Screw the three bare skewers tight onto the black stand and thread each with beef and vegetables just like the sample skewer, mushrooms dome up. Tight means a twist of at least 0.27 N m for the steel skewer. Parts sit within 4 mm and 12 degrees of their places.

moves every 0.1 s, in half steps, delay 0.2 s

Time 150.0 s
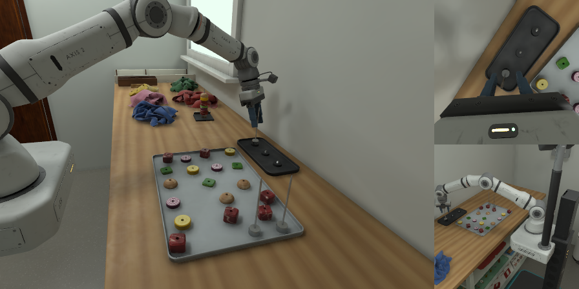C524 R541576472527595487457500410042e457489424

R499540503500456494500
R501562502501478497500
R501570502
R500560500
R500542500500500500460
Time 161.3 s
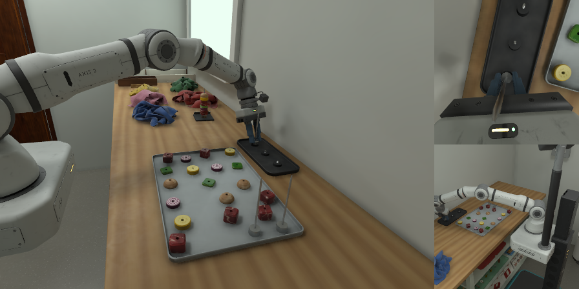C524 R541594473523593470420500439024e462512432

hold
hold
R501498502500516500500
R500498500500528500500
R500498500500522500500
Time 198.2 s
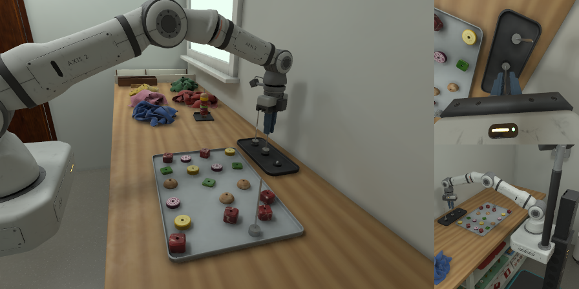C524 R548577456500600499556501583013e469495412

R500500500500392500500
R498500501498392501500
R498500501498392501500
R500498500500392500500
R500498500501392502500
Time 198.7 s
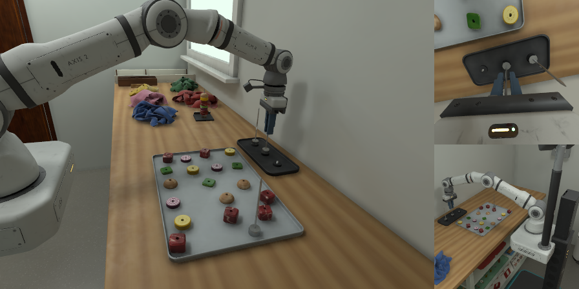C524 R548577455500600499463501593013e469495412

R499500498501392502500
R500500500500392500500
R500498500500392500500
R498500501500392500500
R500500500500392500500
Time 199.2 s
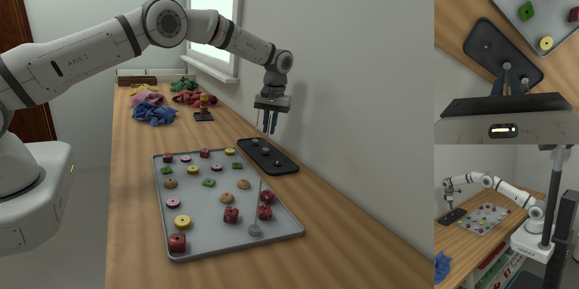C524 R548577455500600499402500522013e469495412

R500498500500392500500
R499498498500392500500
R499500498500392500500
R500500500500398500500
R500500500500434500500
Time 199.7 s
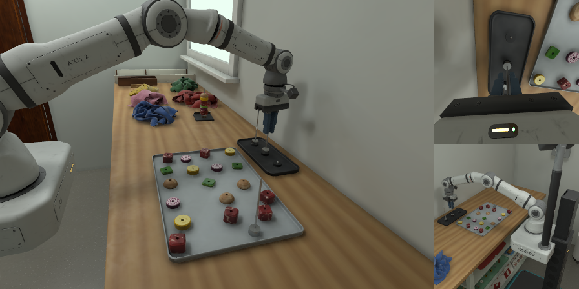C524 R548577455500600500427499432013e469495412

hold
R500500500500496500500
R500498500500500500487
hold
hold
hold
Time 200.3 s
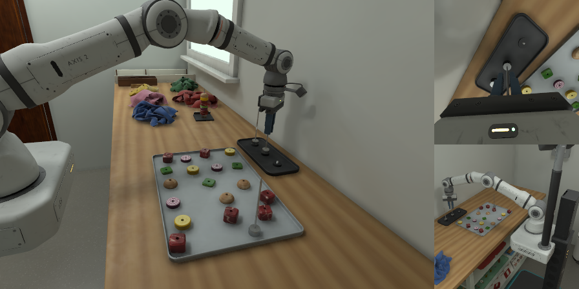C524 R548577455499600499450499413013e469495412

hold
hold
R501500502500508500500
R501500502500546500500
R501500502500588500500
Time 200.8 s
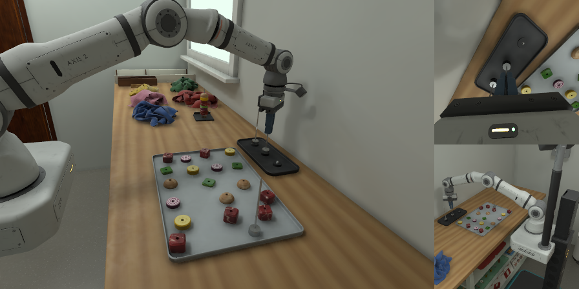C524 R548577455499600500450499414003e469495412

R501500502500612500500
R502500504500616500500
R502500504499616498500
R502500504499618498500
R502500504500618500500
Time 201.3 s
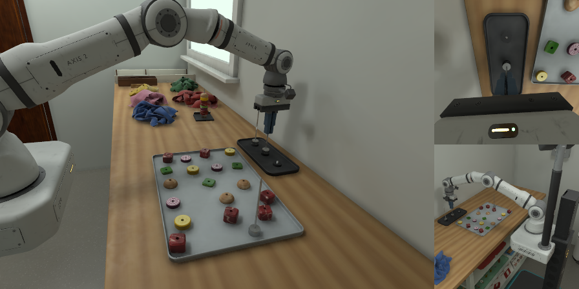C524 R548577455499600500402499478003e469495412

R502500504500618500500
R502500504499616498500
R503500503499616498500
R503500503499616498500
R503500503499618498500
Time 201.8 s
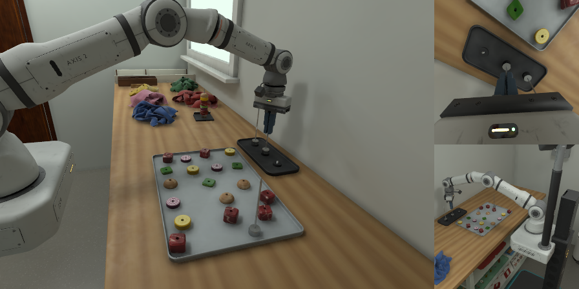C524 R547577455499600499424500566003e469495412

R503500503499618498500
R503500503499618498500
R503500503499616498500
R504500500499616498500
R504500500499618498500
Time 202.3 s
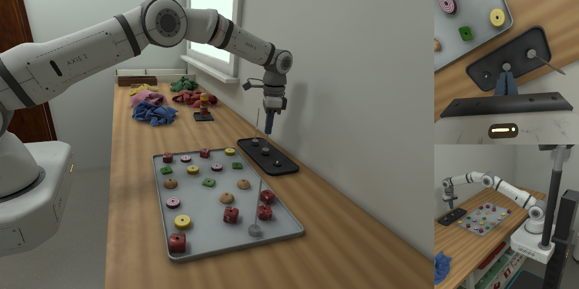C524 R547577455499600500518501598003e469495412

R504500500499610498510
R503500501499572498500
hold
hold
hold
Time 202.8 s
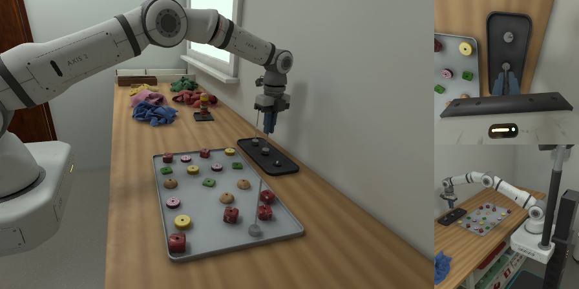C524 R548577455500600500590500544013e469495412

hold
R500498500511500506529
R500500500525500514500
R499502498541500522500
R498508501551500525500
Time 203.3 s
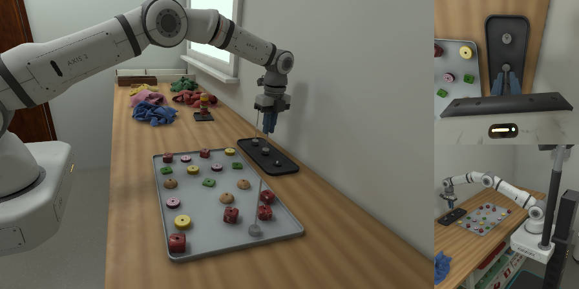C524 R548577456496600508590501544017e470495410

R500526500540500518500
R500550500521500509500
R499566503
R500564500
R499550498
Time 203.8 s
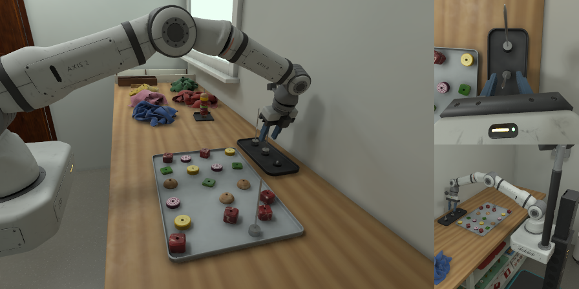C524 R548586456483593533590500544042e476501403

R500534500500500500460
R498518501500500500460
R500506500500500500461
hold
hold
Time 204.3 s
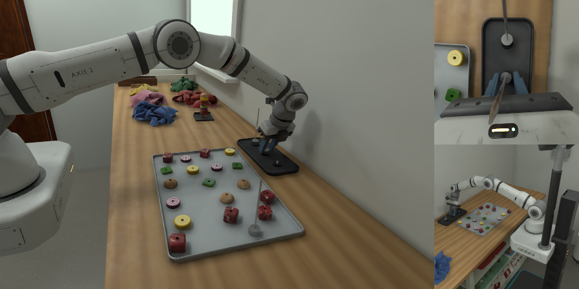C524 R547594456483593533590501544025e477505404

hold
R503498501499502498500
R503498501499516498500
R503498501499530498500
R503498501500538500500
R503498501502538499500
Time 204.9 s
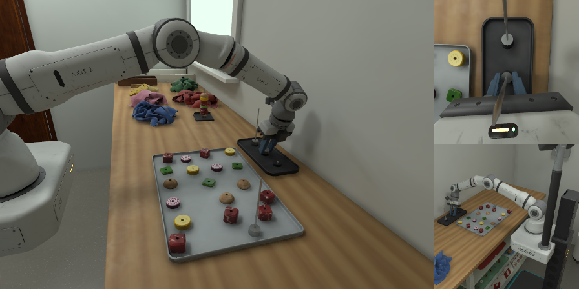C524 R547594456485593534593501538024e476502403

R503498501502540499500
R503498501499540498500
R503498501500540500500
R503498501500540500500
R503498501500540500500
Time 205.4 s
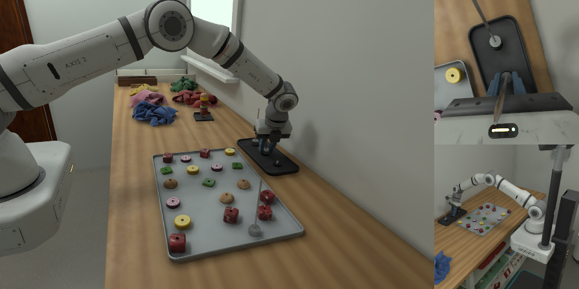C524 R547594456498593537600500506025e473494403

R502498499500538500500
R502498499500526500500
hold
hold
R500498500500512500500
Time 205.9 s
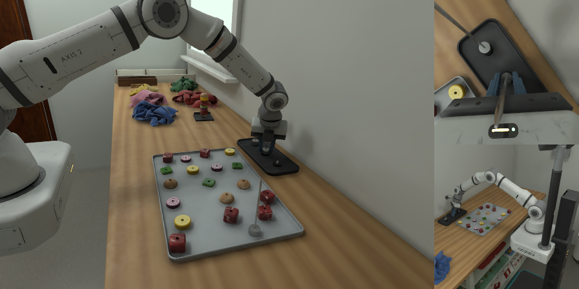C524 R548594456508593536598500479025e471490403

R500498500500524500500
R500498500500528500500
R500498500500526500500
R500498500500518500500
hold
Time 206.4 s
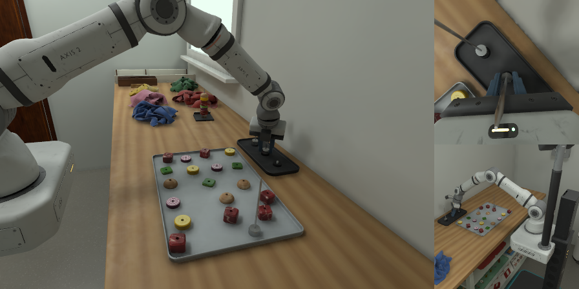C524 R548594456512593535594500466025e470488404

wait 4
R497496499
hold
hold
R497496499500510500500
R497496499500522500500
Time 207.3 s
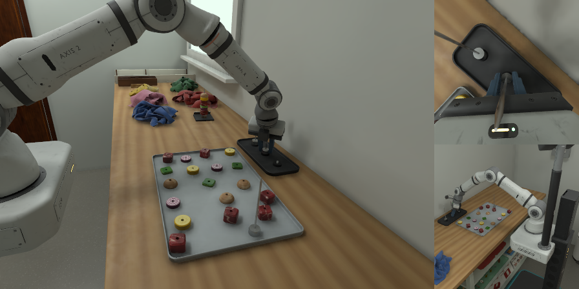C524 R548594456515593534591500459025e469487404

R497496499500528500500
R497496499500526500500
R497498499500518500500
hold
hold
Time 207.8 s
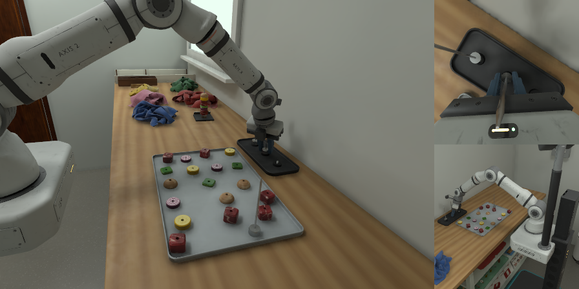C524 R548594456520593530583500445024e467486405

R498498501500502500518
hold
hold
hold
hold
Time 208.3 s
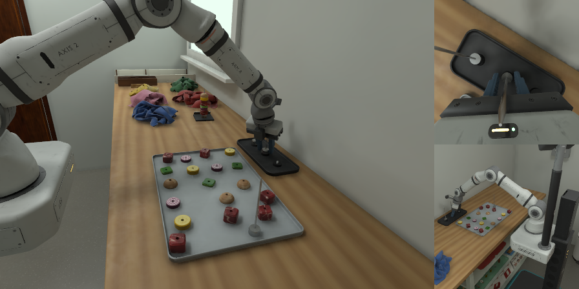C524 R548594456521593530582499443038e467485405

hold
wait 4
R488492481
R475482460500496500488
R464466433498474501500
R460456413495450504500
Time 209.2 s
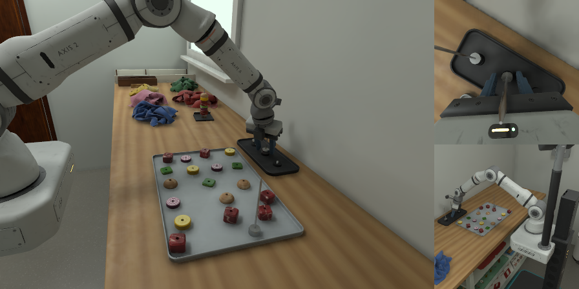C524 R546593454521593530582500443042e466481403

R466450400489424505500
R470448394486406503500
R473448392486398502500
R476448389486398502500
R476448387487396499500
